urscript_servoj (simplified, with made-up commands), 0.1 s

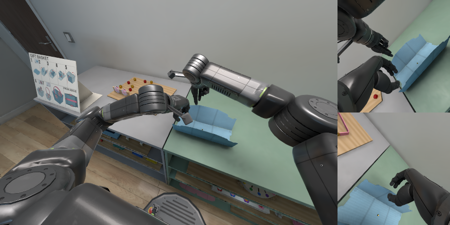R joints 94 -2 -85 69 56 -92 65, 559 67 128, -9 -18 -98, 100 -1 -9, 23, tips 15 28 124, 24 66 125, 7 65 125, -10 40 66, -21 39 60. L joints 58 40 -48 136 40 -96 53, 419 110 135, 16 -5 -99, -94 30 -17, 22, tips 15 -28 124, 23 -66 126, 6 -65 125, -10 -40 66, -21 -39 60. Torso joints 279. Base. Head 22 44. Camera 95 33 509, 63 27 -73, 37 -93 -2
right: servoj([1.6386, -0.0341, -1.4764, 1.1962, 0.9755, -1.6085, 1.1342])
right: rq_move(195)
right: set_thumb([0.015, 0.028, 0.124])
right: set_index([0.024, 0.066, 0.125])
right: set_middle([0.007, 0.065, 0.125])
right: set_ring([-0.010, 0.040, 0.066])
right: set_little([-0.021, 0.039, 0.060])
left: servoj([1.0195, 0.6955, -0.8451, 2.3751, 0.7058, -1.6764, 0.9221])
left: rq_move(197)
left: set_thumb([0.015, -0.028, 0.124])
left: set_index([0.023, -0.066, 0.126])
left: set_middle([0.006, -0.065, 0.125])
left: set_ring([-0.010, -0.040, 0.066])
left: set_little([-0.021, -0.039, 0.060])
set_torso([0.279])
set_base([0.000, 0.000, 0.0000])
set_head([0.3784, 0.7644])

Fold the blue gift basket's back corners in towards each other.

right: servoj([1.6429, -0.0401, -1.4877, 1.1909, 0.9771, -1.5969, 1.1405])
right: rq_move(193)
right: set_thumb([0.015, 0.027, 0.124])
right: set_index([0.023, 0.066, 0.125])
right: set_middle([0.007, 0.066, 0.125])
right: set_ring([-0.010, 0.041, 0.066])
left: servoj([1.0310, 0.5396, -0.9902, 2.4077, 0.4113, -1.8783, 1.1288])
left: set_thumb([0.015, -0.029, 0.124])
left: set_index([0.023, -0.065, 0.125])
set_base([0.000, 0.000, -0.0001])
